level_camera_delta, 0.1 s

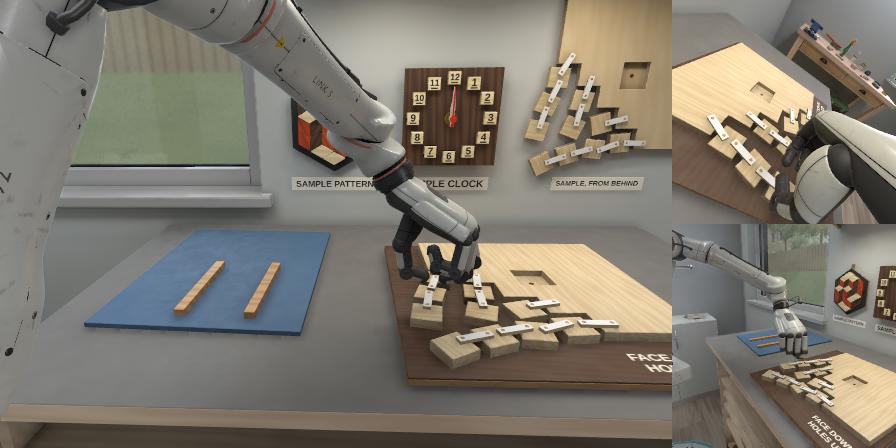R 160 322 626, -4 100 2, 99 4 -14, 3, tips 25 49 155, 26 85 157, 9 61 105, -14 57 94, -30 55 84. Base. Camera 389, 0 32 95, 100 1 0

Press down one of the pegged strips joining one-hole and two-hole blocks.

R486514525501513501499t500501499i500499500m500501500r500500500l500500499 B500500500
